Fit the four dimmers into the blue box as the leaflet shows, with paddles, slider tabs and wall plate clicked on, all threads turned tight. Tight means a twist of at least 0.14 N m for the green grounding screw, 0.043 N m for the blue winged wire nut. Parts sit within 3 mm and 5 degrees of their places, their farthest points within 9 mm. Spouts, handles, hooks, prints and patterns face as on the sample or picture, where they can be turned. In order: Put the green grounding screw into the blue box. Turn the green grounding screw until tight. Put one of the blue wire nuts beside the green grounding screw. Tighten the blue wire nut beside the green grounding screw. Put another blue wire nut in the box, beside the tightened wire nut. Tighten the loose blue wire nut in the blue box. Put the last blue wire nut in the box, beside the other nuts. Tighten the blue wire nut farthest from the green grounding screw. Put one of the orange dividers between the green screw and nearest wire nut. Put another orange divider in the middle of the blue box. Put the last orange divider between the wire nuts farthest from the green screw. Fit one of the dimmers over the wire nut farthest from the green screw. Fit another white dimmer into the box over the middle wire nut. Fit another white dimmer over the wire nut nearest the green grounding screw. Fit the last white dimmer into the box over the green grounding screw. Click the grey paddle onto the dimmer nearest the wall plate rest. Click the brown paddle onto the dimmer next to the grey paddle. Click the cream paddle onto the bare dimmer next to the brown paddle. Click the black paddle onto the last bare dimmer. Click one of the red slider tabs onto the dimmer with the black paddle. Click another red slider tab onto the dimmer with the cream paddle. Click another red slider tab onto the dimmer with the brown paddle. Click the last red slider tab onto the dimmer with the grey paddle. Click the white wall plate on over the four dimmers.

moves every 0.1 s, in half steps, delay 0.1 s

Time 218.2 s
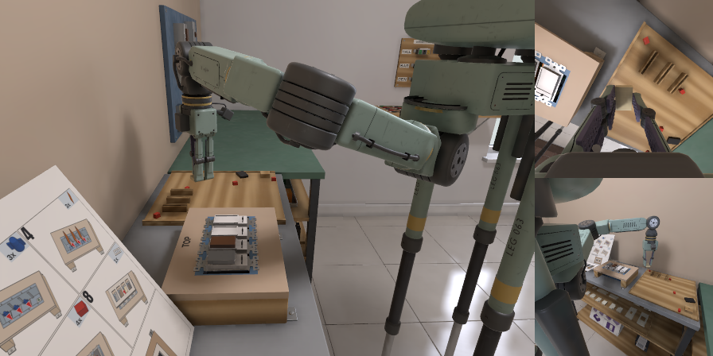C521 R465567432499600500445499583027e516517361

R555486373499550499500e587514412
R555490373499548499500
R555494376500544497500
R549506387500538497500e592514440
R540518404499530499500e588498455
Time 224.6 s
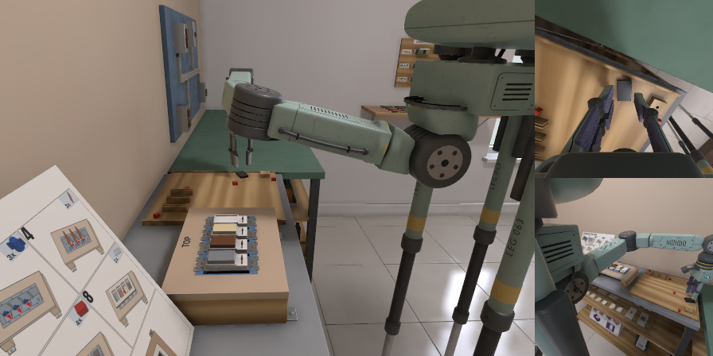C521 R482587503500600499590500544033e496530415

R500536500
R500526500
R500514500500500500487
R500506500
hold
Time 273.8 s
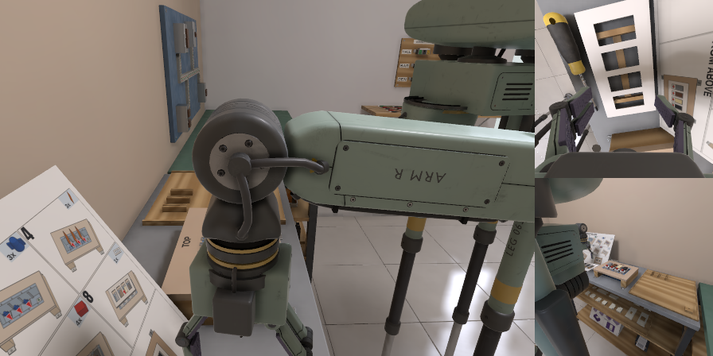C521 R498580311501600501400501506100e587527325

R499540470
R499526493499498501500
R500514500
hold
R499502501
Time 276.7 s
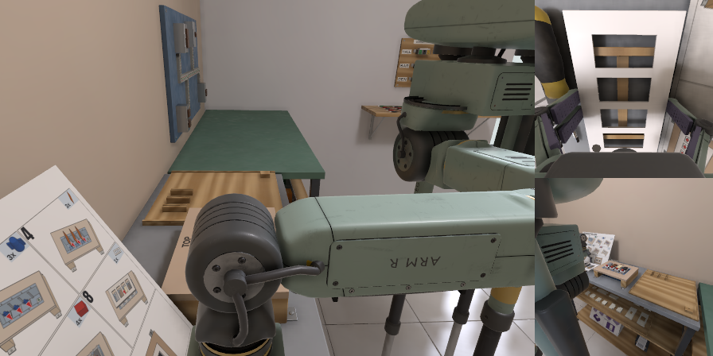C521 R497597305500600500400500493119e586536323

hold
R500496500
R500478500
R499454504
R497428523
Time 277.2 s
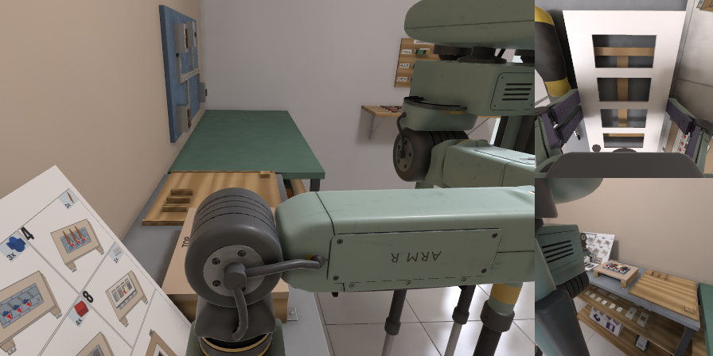C521 R497593305500600500400500493119e586534323

R494414548
R490416581
R485430605
R482448622
R479460627
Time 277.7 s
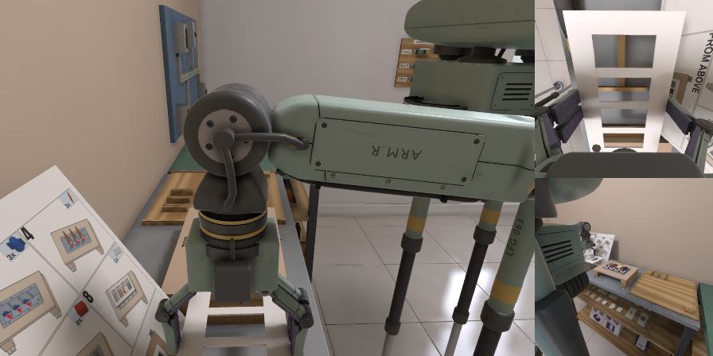C521 R495575323500600499400500493119e585524325

R479472630
R479478633
R481486631
R481492634
R481500631
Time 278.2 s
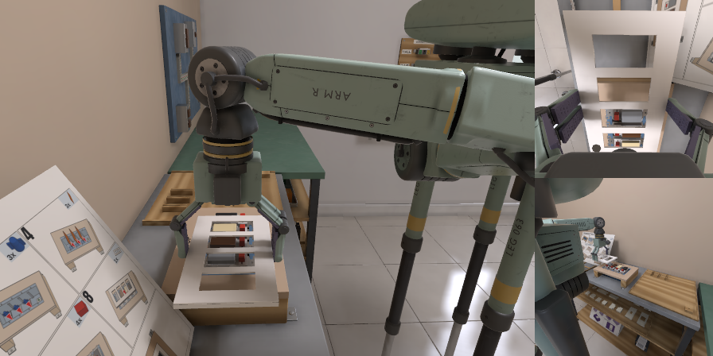C521 R490569356500600499400500493119e577517328

R481508629e428510509
R482518610e429524505
R487528583
R493534549
R497534520
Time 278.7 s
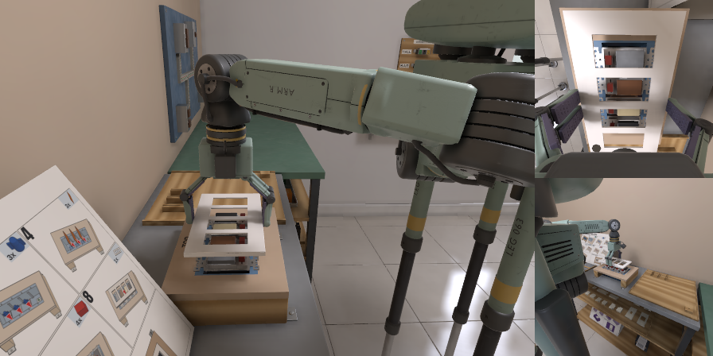C521 R486573383500600499400500493119e560517331

R499526501
R500514500
hold
hold
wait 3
R499510499
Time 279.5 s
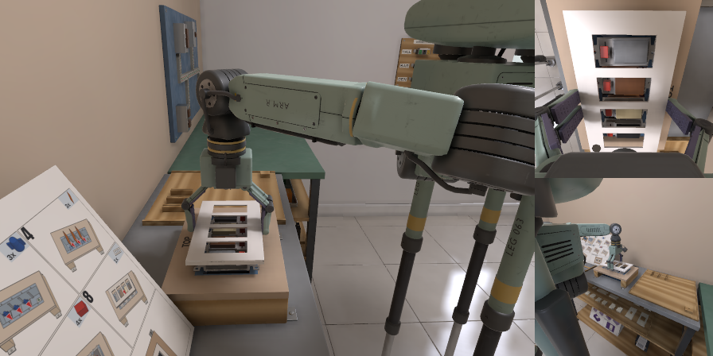C521 R486578384500600500400500493119e558520331

R499522499
R500528500
R501524501
R501514501
R500506500
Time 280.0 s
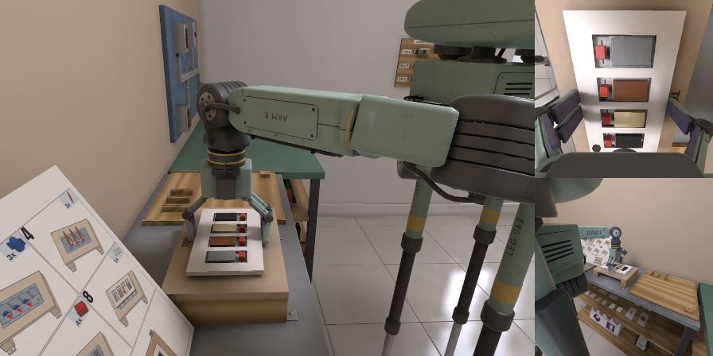C521 R486583384500600500400500493119e558522330

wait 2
R500500500
R503500500
R503502500
R503504500
hold
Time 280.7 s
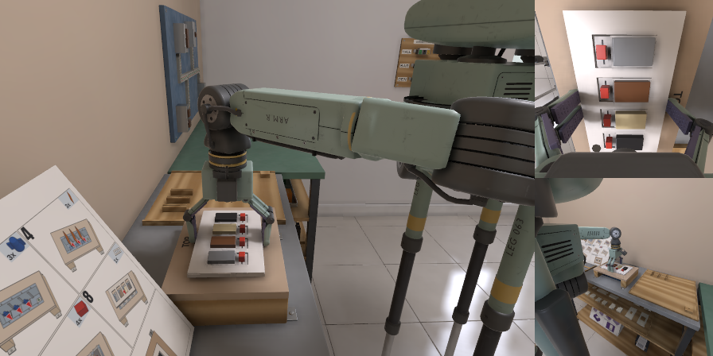C521 R486583384500600500400500493119e558522330

hold
R500502500500500500510
R500500500
hold
hold
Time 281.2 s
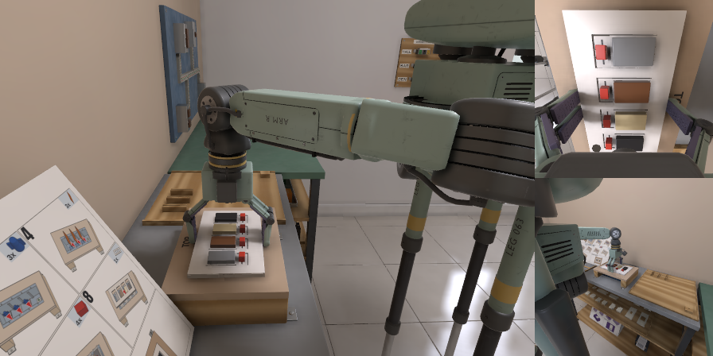C521 R486584384500600500400500493120e558522330

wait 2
R500500506
R498500516
R498500535
R497500554
R497500571
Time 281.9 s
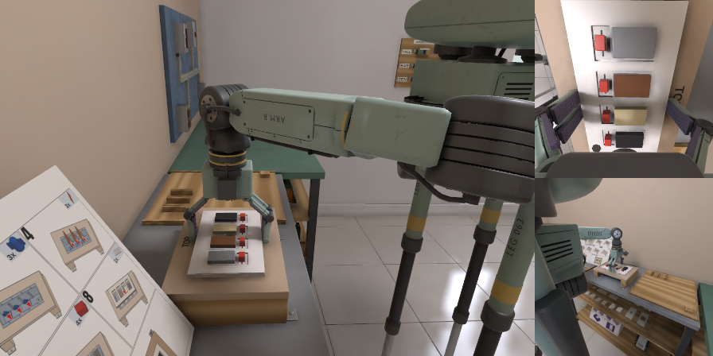C521 R486584389500600500400500493120e555521331

R495500581
R494500588
R495500589
R495500583
R495502578
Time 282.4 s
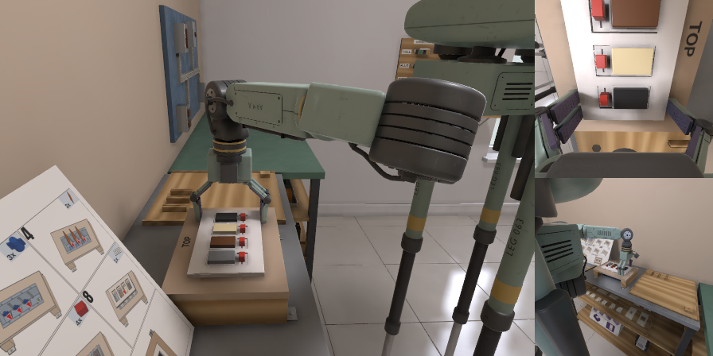C521 R484584409500600499400500493120e541518339

R497502562
R498500541
R498498518
hold
hold
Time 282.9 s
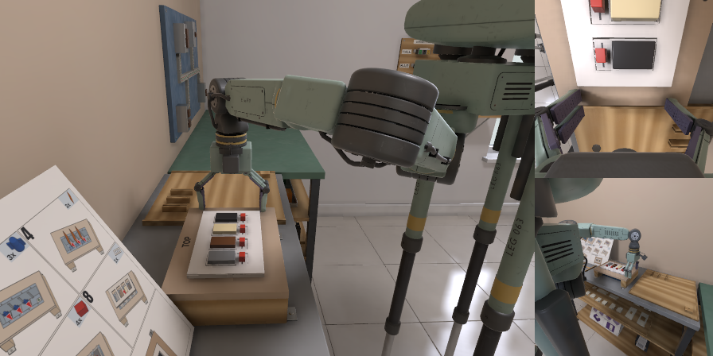C521 R484584418500600500400500493120e535518343

hold
R500480500e500508497
R500462500e497518494
R500452494e501510496
R502456484500500500460
R503464455500500500460
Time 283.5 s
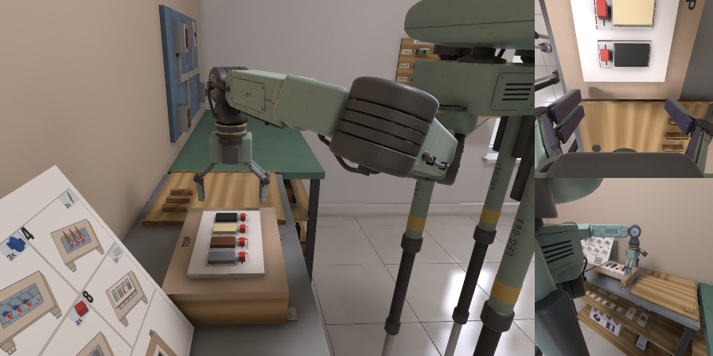C521 R484576417500600500400500493120e535519342

R505474422500500500460
R506484395500500500462
R508492380
R508500388
R506508410499500499500
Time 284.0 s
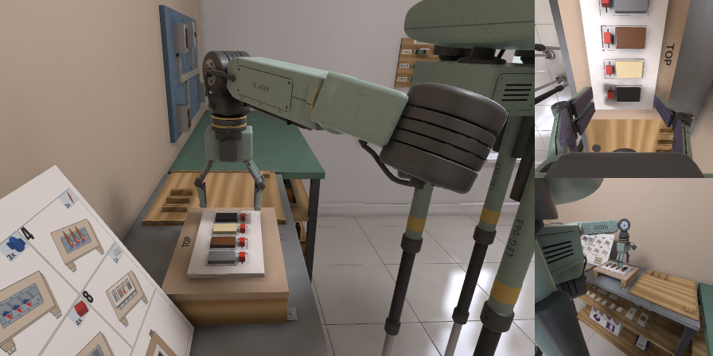C521 R485571397500600501400500493089e549521334

R503518443
R502524473
R500518494
hold
hold
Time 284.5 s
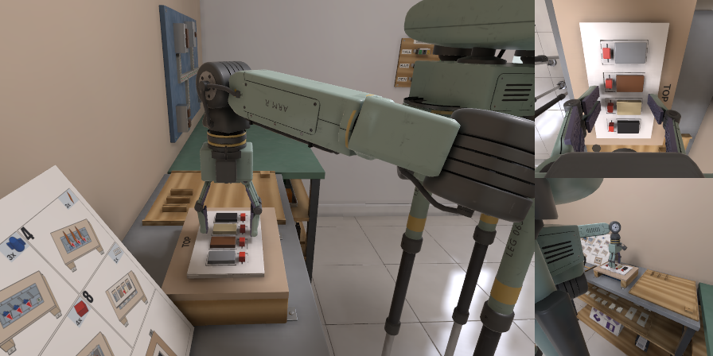C521 R486575384500600500400500493076e557525329

hold
R500512500
R500522500
R500518500
hold
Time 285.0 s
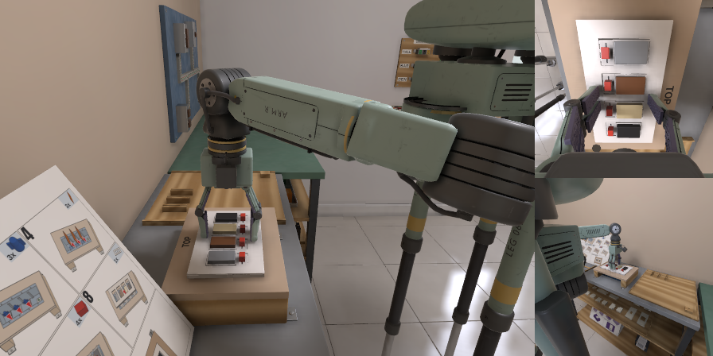C521 R486578384500600500400500493076e557526329

hold
R500506500
R500512500
R501516501
R500522500
R499528501
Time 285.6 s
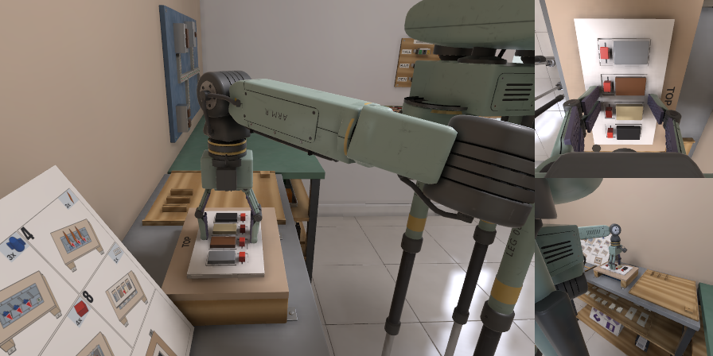C521 R486578384500600500400500493077e557527329

R499532501
R500532500
R500530500
hold
hold
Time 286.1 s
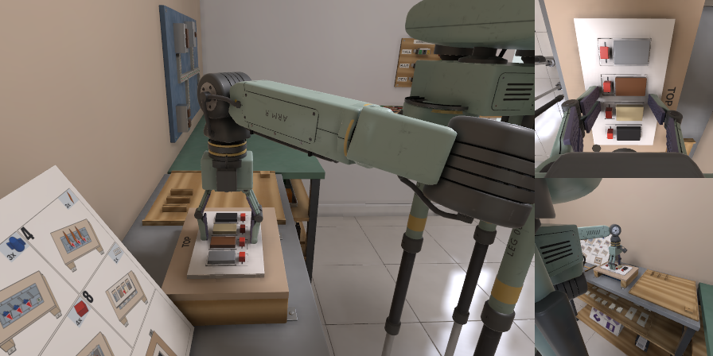C521 R486579384500600500400500493078e557527329

R500514500
R500500500
R500492500
R500482500500500500503
R500460500
R501442501500500500540
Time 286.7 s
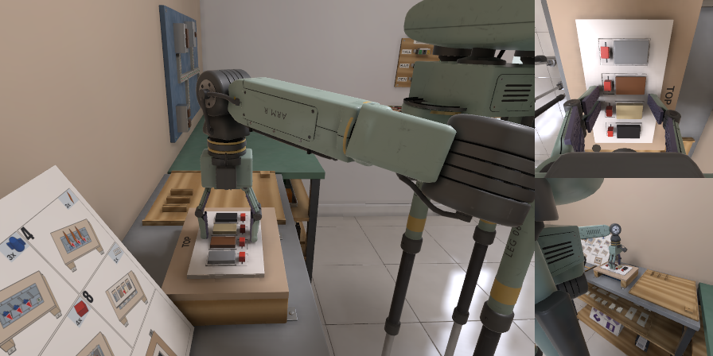C521 R486576384500600500400500493079e557525330

R510428501500500500540
R518422502
R517426500
R513440502
R506460500
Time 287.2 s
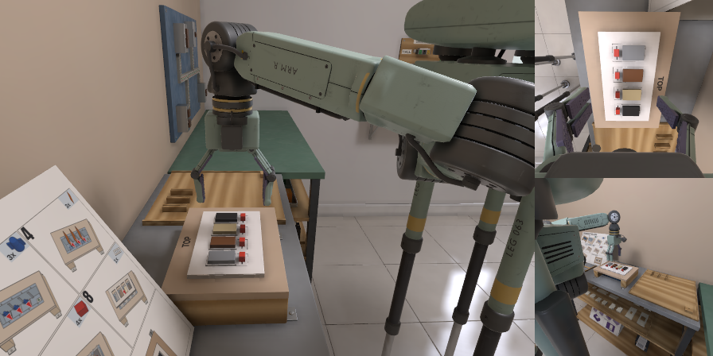C521 R489558384500600500400500493110e559517332

R503474500
hold
hold
hold
hold
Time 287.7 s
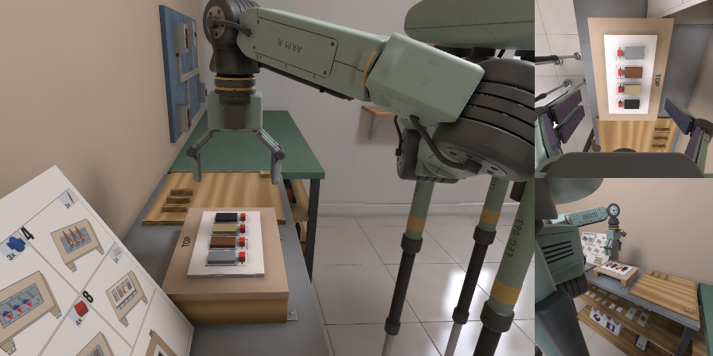C521 R490554385500600500400500493119e560515332

hold
hold
hold
hold
hold
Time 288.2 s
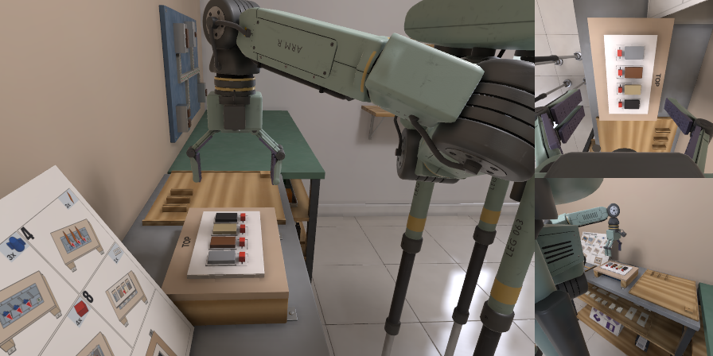C521 R490554385500600500400500493119e559515332

hold
hold
hold
hold
hold
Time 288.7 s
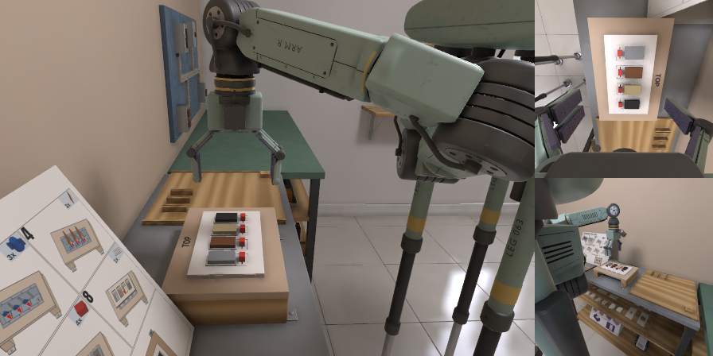C521 R490554385500600500400500493119e560515332

done
